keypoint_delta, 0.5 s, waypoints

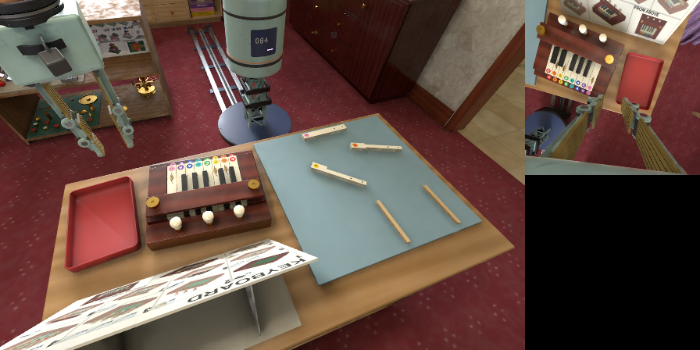R -313 368 384, 0 100 3, -88 1 -47, 46. Camera 1332, 2 78 62, 100 -2 0

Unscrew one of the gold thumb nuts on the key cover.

R546529408508501461492499526
